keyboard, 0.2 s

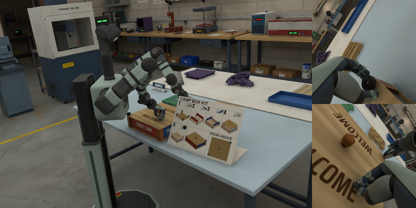R -46 708 1663, 1 100 0, 86 -1 51, 0, tips 9 35 101, 19 39 104, 4 42 105, -9 35 51. L 170 704 1734, 0 100 0, -90 0 -44, 33, tips 13 -16 104, 20 -61 106, 6 -62 105, -8 -34 55. Base. Camera 1613, -3 34 94, 99 10 0

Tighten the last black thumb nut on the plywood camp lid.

L> x9 thumb 0 -3 0 index 0 3 0 middle 0 4 0
